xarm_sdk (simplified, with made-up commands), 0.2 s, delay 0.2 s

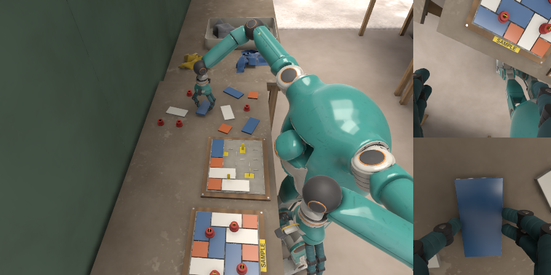R 321 -562 32, -1 2 -100, -78 63 2, 50, tips 0 -35 145, 12 32 146, -12 32 146. L 322 346 285, 0 0 -100, 0 -100 0, 126, tips 0 75 145, 12 -74 147, -12 -74 147. Base. Camera 598 570 995, -16 -67 -72, -96 29 -5
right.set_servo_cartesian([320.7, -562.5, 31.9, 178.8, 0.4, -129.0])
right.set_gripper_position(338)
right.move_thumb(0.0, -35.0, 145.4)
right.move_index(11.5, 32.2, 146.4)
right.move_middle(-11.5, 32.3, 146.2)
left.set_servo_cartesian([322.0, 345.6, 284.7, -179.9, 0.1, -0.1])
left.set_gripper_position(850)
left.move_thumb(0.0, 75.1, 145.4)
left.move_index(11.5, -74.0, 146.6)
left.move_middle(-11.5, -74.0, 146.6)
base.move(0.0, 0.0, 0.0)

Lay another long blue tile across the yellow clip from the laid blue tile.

right.set_servo_cartesian([318.1, -506.2, 87.1, 180.4, 0.2, -125.8])
right.set_gripper_position(239)
right.move_thumb(0.0, -26.0, 144.1)
right.move_index(11.5, 25.3, 145.3)
right.move_middle(-11.5, 27.2, 145.2)
left.set_servo_cartesian([321.8, 346.0, 284.4, -179.9, 0.1, -0.1])
base.move(-0.2, -0.1, 0.0)
